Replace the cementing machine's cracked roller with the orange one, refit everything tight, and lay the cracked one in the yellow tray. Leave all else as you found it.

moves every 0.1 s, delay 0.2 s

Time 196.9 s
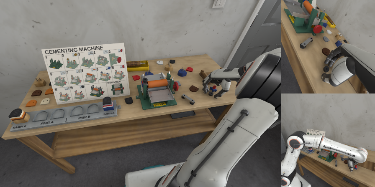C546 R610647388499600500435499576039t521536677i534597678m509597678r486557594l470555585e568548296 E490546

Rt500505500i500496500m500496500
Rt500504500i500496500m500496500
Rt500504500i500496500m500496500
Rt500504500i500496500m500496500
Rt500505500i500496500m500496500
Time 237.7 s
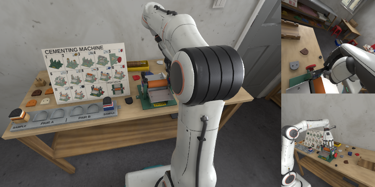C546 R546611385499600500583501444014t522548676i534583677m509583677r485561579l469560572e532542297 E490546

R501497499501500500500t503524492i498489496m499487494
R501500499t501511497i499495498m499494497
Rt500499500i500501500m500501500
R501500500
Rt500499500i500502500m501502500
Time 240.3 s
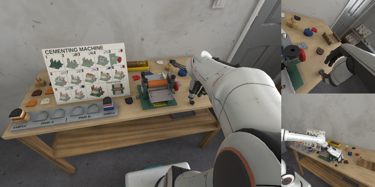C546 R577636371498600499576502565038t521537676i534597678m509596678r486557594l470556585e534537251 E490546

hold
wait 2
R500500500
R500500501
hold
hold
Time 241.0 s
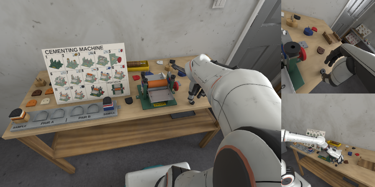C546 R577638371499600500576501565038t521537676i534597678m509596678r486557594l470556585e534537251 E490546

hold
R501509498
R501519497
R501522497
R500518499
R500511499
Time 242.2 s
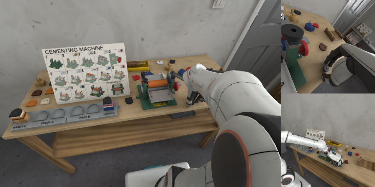C546 R577647371499600500576501565038t521537676i534597678m509596678r486557594l470556585e535536255 E490546

Rt500506500i500494500m500494500
Rt500506500i500494500m500494500
Rt500506500i500494500m500494500
Rt500506500i500494500m500494500
Rt500507499i500494499m500494499
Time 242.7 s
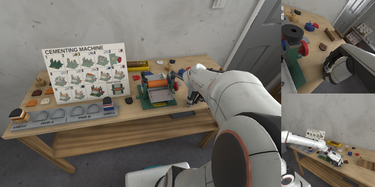C546 R577647371498600500576501565024t521542677i534587678m509587678r486557594l470556585e535536255 E490546

Rt500504499i499498499m500498499
Rt501515496i498494498m499494497r500500498l500500498
Rt503526491i497489496m499489494r500500496l500500496
Rt504534487i497484494m499485492r500500496l501500496
R500497500t504531488m499486493r500500496l501501496
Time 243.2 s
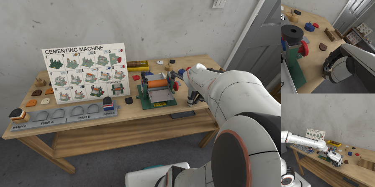C546 R577647371498600500576501565017t521545677i534583678m509583678r486557594l470556584e535536255 E490546

R500485500t504530489i497483494m499485494r500500496l501501496
R500469500r500500496
R500456500m500486494r500501496l500501497
R500449500499499500500i496482493r500501496l500501497
R499446502499495500500
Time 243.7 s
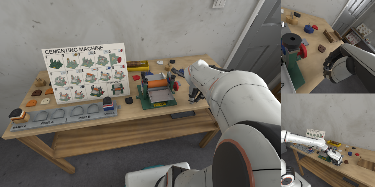C546 R577640371499600500576501565012t520549676i535583678m508581678r486557587l470557578e534537252 E490546

R496449504499490500500r500501496l500501497
R492463507500482500500
R489480509500475500500
R489488510500472500500t505530489r499502499l500501499
R489490510500472501500
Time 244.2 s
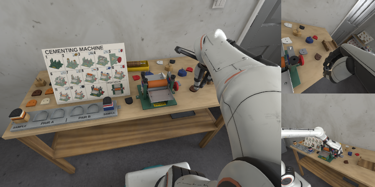C546 R575615373499600500565500576012t520549676i535583678m508581678r486558581l469559573e532538245 E490546

R488493510501471501500
R488495510501472501500t506529489r500502499
R488496510501472501500
R488495511501471501500
R488495511500470501500
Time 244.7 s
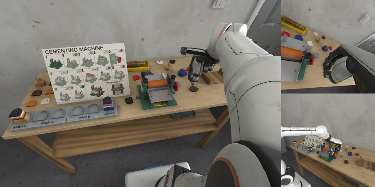C546 R569611378500600499518501598012t520549676i535583678m508581678r486560580l469560572e531537248 E490546

R487495511500468502500
R485495513500464502500
R484495514500462502500
R482494516500458501500
R481494517500454501500
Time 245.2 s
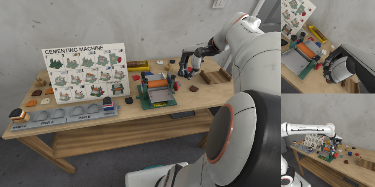C546 R562607384500600500460500591012t520549676i535583678m508581678r486561579l469560572e536536262 E490546

R480493517499452502500
R480494517498453502500i495481492
R480496517498454501500
R482498516498457501500
R484505513498464501500
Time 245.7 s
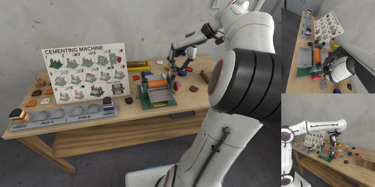C546 R551603393500600501404500530012t520548676i535583678m508581678r486561579l469560572e547540290 E490546

R488515509498476501500
R493517504498486501500
R498509501
R500502499t507530489i495482493
hold
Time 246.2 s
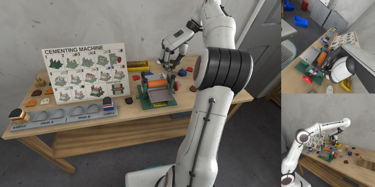C546 R544607399499600500403499474012t520548676i535582678m508581678r486561579l469560572e550551312 E490546

hold
hold
hold
hold
R500499498
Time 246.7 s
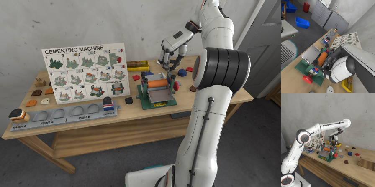C546 R544608399498600499404498473013t522548676i534583678m508581677r486561579l469560572e550551313 E490546

hold
hold
hold
R500502500
R501505500
R501507499500500499500
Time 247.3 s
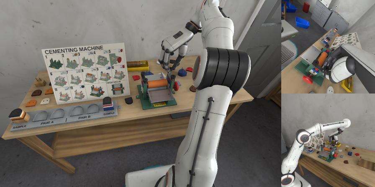C546 R544608399498600499404498473013t522548676i534583678m508581677r486561579l469560572e550551313 E490546

R500506499
R500505499t504530489i496480492m500489494
hold
hold
R501500498501515500500
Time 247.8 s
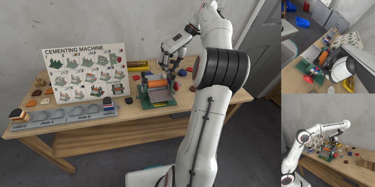C546 R544611399499600499404499473012t522548676i534583678m509581677r486561579l469560572e550551313 E490546

R501500498501530500500
R502500498501538500500
R501500498501542500500
R501500498501544500500
R501500498502543500500
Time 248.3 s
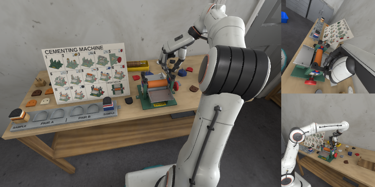C546 R544611399499600498401499517012t520548676i535582678m509582677r486561579l469560572e549545303 E490546

R501500498502542499500
R501500498502539499500
R500500498502535499500
R500500498502533499500
R500500498502530499500t507530489m499488495
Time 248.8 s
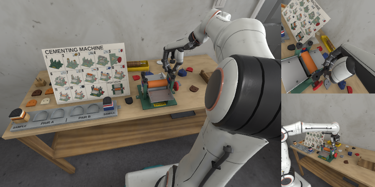C546 R544611399498600498441501581012t520548676i535582678m509582677r486561579l469560572e542537279 E490546

R500500498501528499500
R500500498500526499500
R500500498500525499500
R500500498500525499500
R500500498500525499500
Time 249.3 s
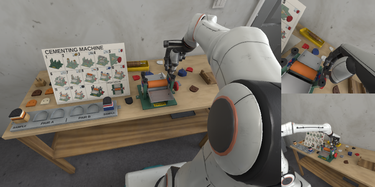C546 R544611398497600499491501600012t520548676i535582678m508582677r486561579l469560572e538536265 E490546

R500500499500525499500
R500500499500525499500
R500500499499528499500
R500500499499531499500
R500500499499533499500
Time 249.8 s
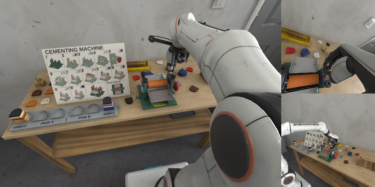C546 R544611398497600500537501593012t521548676i535582678m508581677r486561579l469560572e537536262 E490546

R500500499499539499500
R500500500498545499500
R500500500498547499500
R500500500498548500500
R500500500498547500500
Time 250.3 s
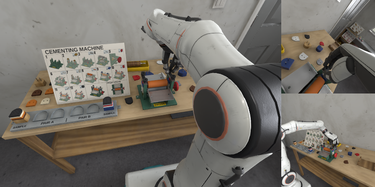C546 R544612398498600501590501544012t521548676i535582678m508581677r486561579l469560572e536536274 E490546

R500500501497545500500
R500499501497534501500i495480492m500490496
R501496500498517501500
R501495499
R501495499
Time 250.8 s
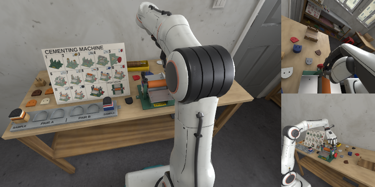C546 R544611398499600500596501471012t520548676i535582678m509581677r486561579l469560572e531543299 E490546

hold
hold
R501498499t504516495i497490496m500494497
R501500499t499500500i500499500m500499500
R501500499t500499500i500501500m500501500
Rt500499500i500502500m500502500
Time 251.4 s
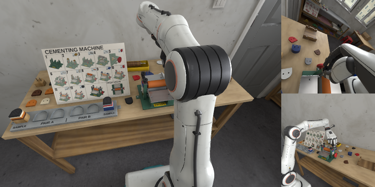C546 R544611398499600499595501470014t521547677i534583678m509582678r486561579l469560572e530544301 E490546

Rt501499500i500502500m500503500
Rt501498500i500503500m500503500
R500499499t501493500i500509500m500510500r500497504l501498504
R500496499t501491500i499511500m500514500r500496505l500498504
R500484499500495500500t500494500m500510500r500497510l501497508
R500474500500488500500m500504500l500499505
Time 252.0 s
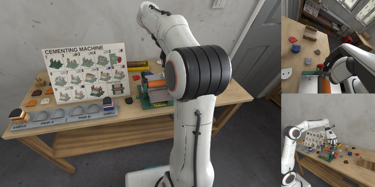C546 R544611398499600499595501470024t521542677i535588678m509587678r486560580l469559573e530544301 E490546

R500478500501475500500r500500506l500500504
R499489501501463500500m500499500r500500503l500500502
R498496501501456500500r500500503l501500502
R498497502501453500500l501500502
R498497501502452501500l501500502
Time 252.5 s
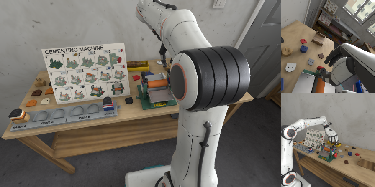C546 R544603399499600499600501505039t521536677i534597678m509597678r486557591l469557581e532540291 E490546

R498497501502453501500r500500501
R498496501503457501500l500499501
R499497501503462501500l500499501
R499497501503466501500
R499498501502468501500
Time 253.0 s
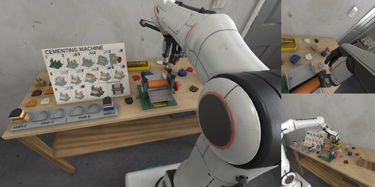C546 R542602400499600498555502584039t521536677i534597678m509596678r486557594l469556584e537536267 E490546

R500498501502471501500
R500498502502472501500
R500498502501472501500
R500498501501472501500
R499499501501472502500
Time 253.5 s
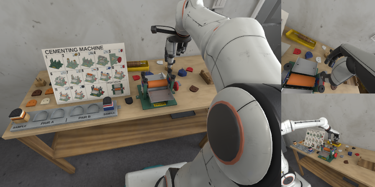C546 R542601401500600499505501600039t521536677i534597678m509596678r486557594l469555584e537536265 E490546

R499499501500472502500
R499499502500470501500
R499498502500468501500
R499499502499466501500
R499499502499463501500
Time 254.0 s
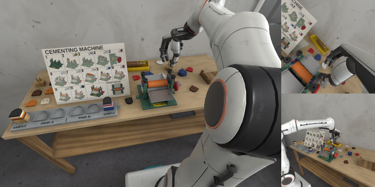C546 R541600402500600500453500588039t521536677i534597678m509596678r486557594l469555584e539536274 E490546

R499499502499460501500
R499499502498465501500
R499499502498472502500
R499499501498484502500
R500500499498495501500
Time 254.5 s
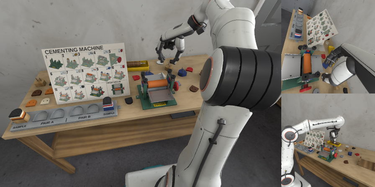C546 R540599404500600501408500539039t521536677i534597678m509596678r486557594l469555584e546542295 E490546

hold
hold
Rt501501500i500501500
Rt521509500i501515501m500507502r500500502
Rt555534489i503549497m501534506r499500524l501499508
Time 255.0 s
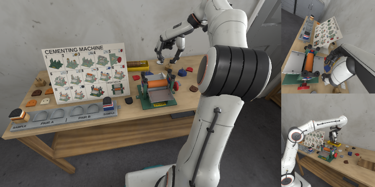C546 R540599404499600500403499525039t521536677i534597678m509596678r486557594l469555584e547544301 E490546

Rt569560467i504583478m500579497r494538568l495512543
Rt549579446i502580465m498594478r489611564l481560562
Rt502580438m497571470r491637519l470607531
Rt488549459i500519484m497534477r495603475l479602490
Rt484520485i500508492m499515487r501531483l492543485
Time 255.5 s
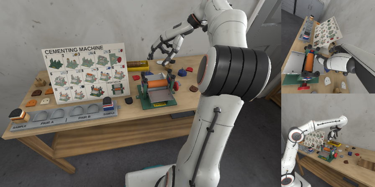C546 R540599404499600499403499525060t598596645i538680659m509675676r480600666l464571632e547544301 E490546

Rt499498503i495489510m499498501r500503497l499509494
R500499499t495481514i487448534m499448525r501469518l500489509
Rt485462518i488401538m500377508r505400513l509448517
Rt468445511i492396521m502370456r509370464l522401490
Rt454439494i499425500m503416433r509405429l523408449
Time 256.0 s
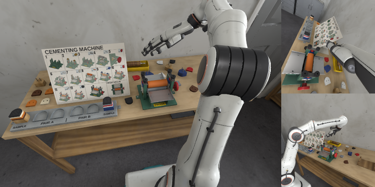C546 R540599404499600499403499525028t584639614i531681659m506694664r476688654l442662633e547544301 E490546

Rt467460491m502475453r504466438l506451441
Rt482478495m501496486l506490467
Rt490496496i501495498m501499497r500500493l505500492
R500502499500500502500t495498498m500500494l502501496
R503514499499500514500t498498498l502501496
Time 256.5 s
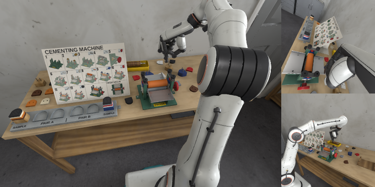C546 R540599404499600500403499525000t535565617i524572678m508562611r486557596l466554589e547544301 E490546

R506526499499500526500t498499499i500501501m500500496
R508530500499500524500
R505527500499500516500i499502501
R501517499500500508500
Ri500499500
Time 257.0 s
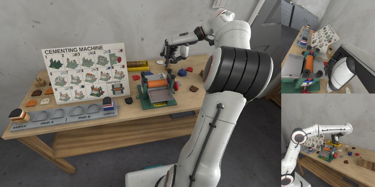C546 R540608404472596499407473525000t530562614i525568677m509562605r486557594l469555585e553547305 E490546

hold
hold
R509498499
R519497499499500500500
R523498494
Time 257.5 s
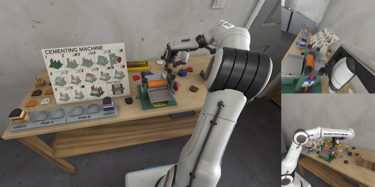C546 R540612404465594499409467525000t530562614i524568677m509562605r486557594l469555585e555548307 E490546

R521499488
R513499480
R502500475
R489500476i500498499
R481499485
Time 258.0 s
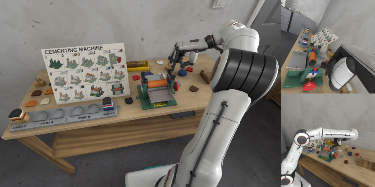C546 R550611400465594499409467526000t530562614i524569677m509562605r486557594l469555585e558549305 E490546

R477499497i500499500
R478499507i500502501
R487500516
R496500522i499507503
R510500522i499504501
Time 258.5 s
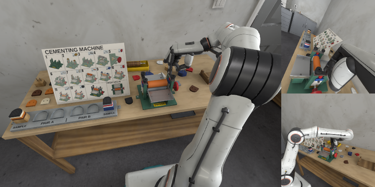C546 R542612395466594498409467526000t530562614i526562675m509562605r486557594l469555585e554545300 E490546

R519500515
R524499502
R523499490
R514499480
R503500475i499500500
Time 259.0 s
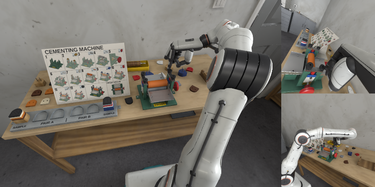C546 R546612403465594497409467526000t530562614i524571678m509562605r486557594l469555585e557550308 E490546

R490500477i499502501
R482499485
R479499497i500502501
R479499507
R487500517
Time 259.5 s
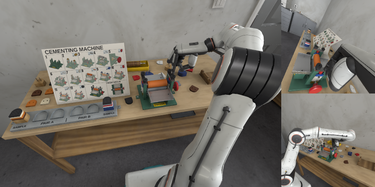C546 R546612394465594498409467526000t530562614i525565676m509562605r486557594l469555585e555545300 E490546

R496499522i499505502
R510500522i499504501
R519500515
R523500502i499500500
R522499490i500499500
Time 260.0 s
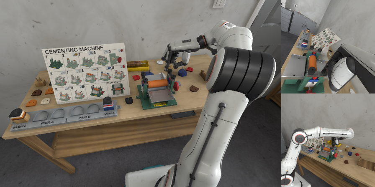C546 R542612402466594497409467526000t530562614i524572678m509562605r486557594l469555585e555548306 E490546

R514499481i500496499
R504500475
R489499473i501493498
R478500479i501495498
R476499496
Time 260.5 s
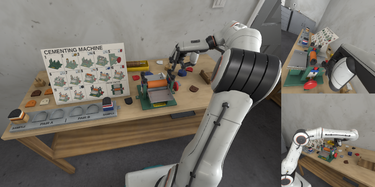C546 R551612398465594499410467527000t530562614i524569677m509562605r486557594l469555585e557548303 E490546

R478500508i499500500
R487499516i499502501
R497499522i499506502
R511500522i499504501
R520500515
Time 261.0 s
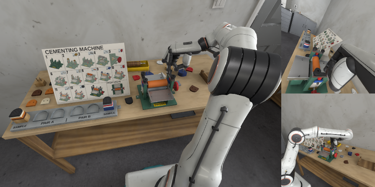C546 R540612397465594497409467526000t530562614i525565676m509562605r486557594l469555585e554546302 E490546

R524500502i500501500
R523500490
R515499480
R504499475
R491499477i499504501
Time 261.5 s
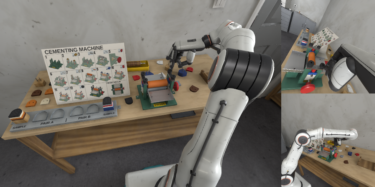C546 R549612402465594498409467526000t530562614i524568677m509562605r486557594l469555585e558550307 E490546

R482500485t500501500i499503501
R479500496
R479499508i499503501
R487498522i499504501
R494499530
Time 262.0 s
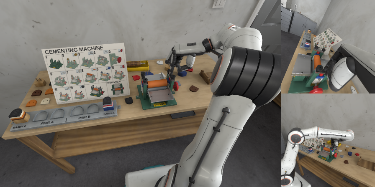C546 R544612394465594498409467526000t530562614i525564676m509562605r486557594l469555585e554545300 E490546

R501500523i500503501
Ri499504501
Ri499503501
R500498498i500501500
hold
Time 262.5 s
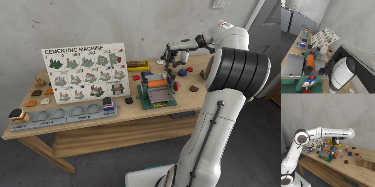C546 R540612404465594497409467526000t530563614i525567677m509562605r486557594l469555585e555549307 E490546

hold
R510499500
R520499499
R524499494
R522500488i499502501
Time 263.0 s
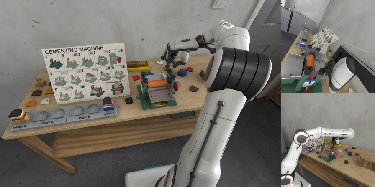C546 R542612404466594498409467526000t530562614i525565676m509562605r486557594l469555585e556549307 E490546

R516500478
R509497474
R501485481i500502501
R495475490i500501500
R482484490
